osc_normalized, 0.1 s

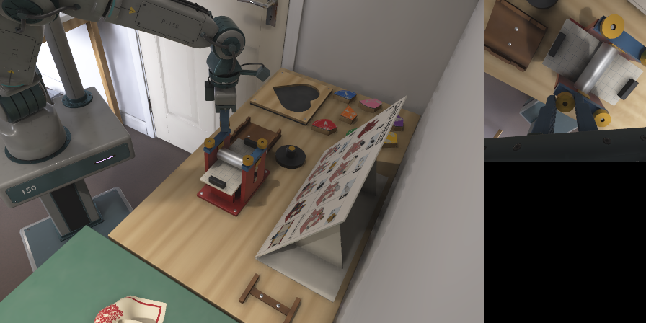R 373 398 171, 0 0 -100, 87 -50 0, 24. Base. Camera 963 11 753, -56 42 -71, 58 82 3

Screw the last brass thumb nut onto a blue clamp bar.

[0.000, 0.000, -0.014, 0.000, 0.000, 0.000, 1.00, 0.000, 0.000, 0.000]
